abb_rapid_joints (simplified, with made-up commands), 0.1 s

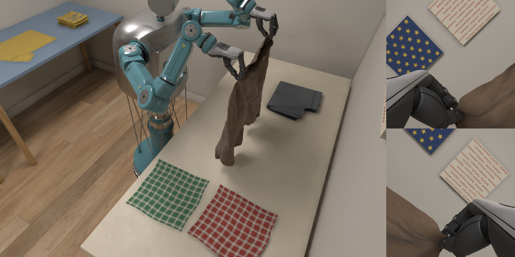R joints 89 39 -33 108 42 -99 38, 573 -248 1293, 46 0 -89, 89 0 46, 0, tips 16 36 124, 22 49 125, 5 46 125. L joints 99 20 -50 103 34 -104 53, 574 96 1292, 47 0 -88, -88 0 -47, 0, tips 16 -34 124, 21 -46 124, 3 -43 123. Torso joints 309. Base. Camera 833 -1048 1852, -35 62 -71, 87 49 0
T_ROB_R: MoveAbsJ [89.2,38.8,-33.4,108.2,42.0,-99.1,37.6], v10, fine, tool0;
T_ROB_R: g_MoveTo 0.0;
T_ROB_R: Set_thumb [16.4,35.5,124.4];
T_ROB_R: Set_index [22.4,49.4,125.4];
T_ROB_R: Set_middle [4.7,45.6,124.7];
T_ROB_L: MoveAbsJ [99.1,19.9,-50.2,102.6,34.0,-103.9,53.5], v10, fine, tool0;
T_ROB_L: g_MoveTo 0.0;
T_ROB_L: Set_thumb [16.2,-34.1,124.2];
T_ROB_L: Set_index [21.0,-46.4,124.3];
T_ROB_L: Set_middle [3.4,-43.1,123.4];
Set_torso [309.3];
Set_base [0.0,0.0,0.0];

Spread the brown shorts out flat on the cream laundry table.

T_ROB_R: Set_thumb [18.8,68.1,109.4];
T_ROB_R: Set_index [17.7,27.2,113.3];
T_ROB_R: Set_middle [5.0,36.6,119.6];
T_ROB_L: Set_thumb [19.2,-64.7,110.9];
T_ROB_L: Set_index [17.7,-27.4,113.6];
T_ROB_L: Set_middle [5.5,-36.8,119.4];
Set_base [-0.1,0.1,0.0];
